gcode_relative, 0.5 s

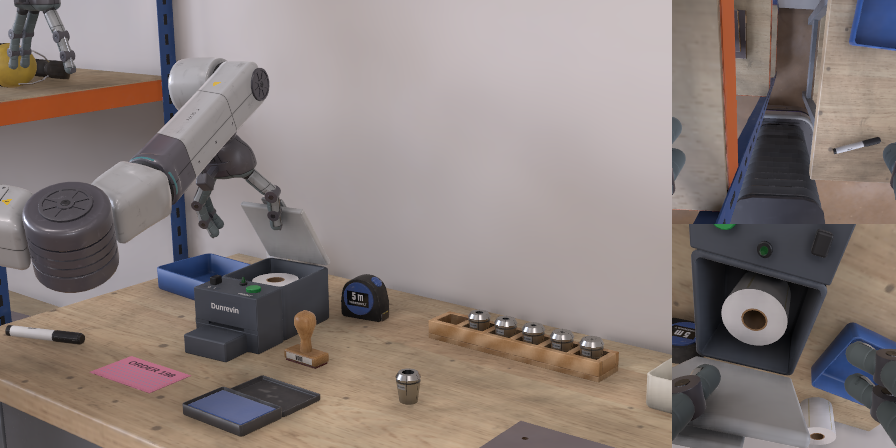R 618 -420 1066, 34 5 -94, -41 91 -10, 82, tips 0 -51 146, 12 48 147, -12 48 147. L 565 -2 1294, 0 0 -100, 0 -100 0, 126, tips 0 75 145, 12 -74 147, -12 -74 147. Camera -520 -1641 1484, 72 65 -25, 67 -75 -3

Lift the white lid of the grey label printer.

T1 G91 G1 X70.4 Y3.5 Z21.8 A-0.7 B7.6 C0.1 S76.8
T1 M100 (thumb) 0.0 5.4 -1.0
T1 M100 (index) 0.0 -0.2 -0.2
T1 M100 (middle) 0.0 -0.3 -0.2
T2 G91 G1 X0.6 Y0.0 Z-0.1
